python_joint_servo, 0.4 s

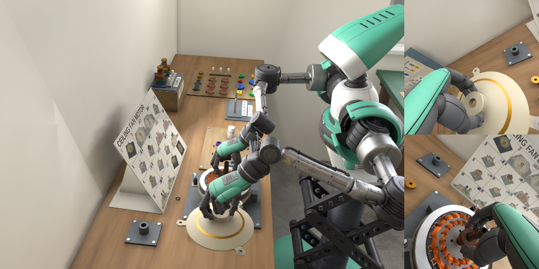R joints 99 -6 -92 86 54 -89 93, 462 184 110, 0 0 -100, 100 0 0, 27, tips 15 26 124, 24 68 125, 6 67 125, -10 42 56, -22 42 51. L joints 112 96 -86 106 78 -73 24, 466 504 220, 0 1 -100, -97 -24 0, 38, tips 15 -20 125, 24 -73 126, 6 -73 125, -10 -43 56, -22 -42 51. Torso joints 230. Base. Camera 456 1283 926, 7 -85 -52, -99 -10 3
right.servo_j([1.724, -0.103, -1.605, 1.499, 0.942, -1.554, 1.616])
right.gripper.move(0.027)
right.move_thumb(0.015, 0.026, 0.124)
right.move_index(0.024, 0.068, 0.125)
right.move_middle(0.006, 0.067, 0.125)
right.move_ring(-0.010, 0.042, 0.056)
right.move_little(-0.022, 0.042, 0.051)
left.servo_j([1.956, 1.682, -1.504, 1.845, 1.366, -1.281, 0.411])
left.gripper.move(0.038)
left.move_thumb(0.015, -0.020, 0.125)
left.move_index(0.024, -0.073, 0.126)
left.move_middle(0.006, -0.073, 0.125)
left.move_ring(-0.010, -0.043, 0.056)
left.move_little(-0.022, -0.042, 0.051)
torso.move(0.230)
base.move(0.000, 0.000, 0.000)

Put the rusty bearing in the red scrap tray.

right.servo_j([1.738, -0.101, -1.585, 1.505, 0.952, -1.571, 1.609])
right.gripper.move(0.011)
right.move_thumb(0.020, 0.063, 0.108)
right.move_index(0.021, 0.047, 0.118)
right.move_middle(0.005, 0.049, 0.117)
right.move_ring(-0.010, 0.043, 0.056)
right.move_little(-0.021, 0.042, 0.051)
left.servo_j([1.957, 1.683, -1.502, 1.848, 1.366, -1.284, 0.412])
left.gripper.move(0.023)
left.move_thumb(0.016, -0.038, 0.121)
left.move_index(0.023, -0.065, 0.124)
left.move_middle(0.006, -0.064, 0.122)
